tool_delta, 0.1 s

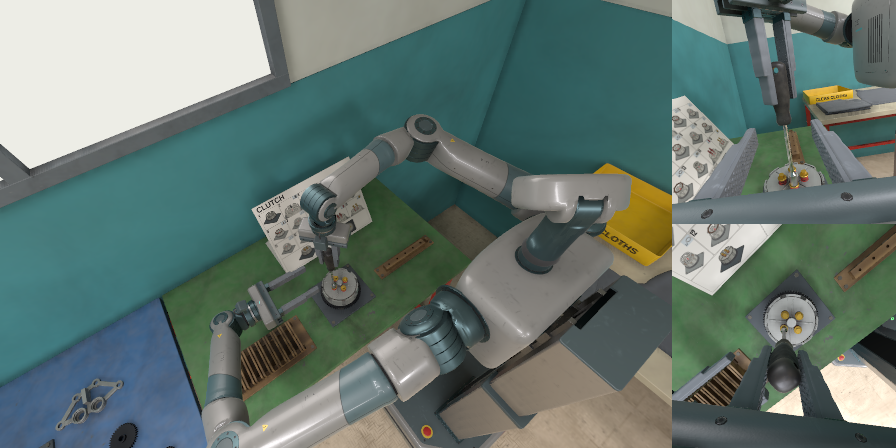R -80 795 467, 0 100 -1, 97 0 -25, 33. L -147 834 424, 84 3 54, 54 0 -84, 70. Base. Camera 1065, -6 80 60, 100 8 0

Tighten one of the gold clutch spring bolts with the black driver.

R500500500500501580467 L500500500 B500500500
